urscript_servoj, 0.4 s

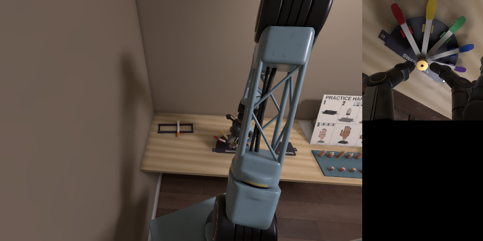R joints 30 32 -8 129 12 20 27, 453 -298 63, -1 0 -100, 25 -97 0, 32, tips 0 -29 176, 30 120 161, 0 26 178, -30 122 159. Torso joints 478. Camera 15 177 869, 64 -22 -74, -32 -95 0
servoj([0.5186, 0.5576, -0.1468, 2.2475, 0.2152, 0.3521, 0.4751])
rq_move(202)
set_thumb([0.000, -0.029, 0.176])
set_index([0.030, 0.120, 0.161])
set_middle([0.000, 0.026, 0.178])
set_ring([-0.030, 0.122, 0.159])
set_torso([0.478])

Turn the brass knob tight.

servoj([0.7028, 0.5550, 0.0659, 2.2473, -0.1075, 0.3438, -0.1263])
rq_move(203)
set_index([0.030, 0.124, 0.157])
set_ring([-0.030, 0.124, 0.157])
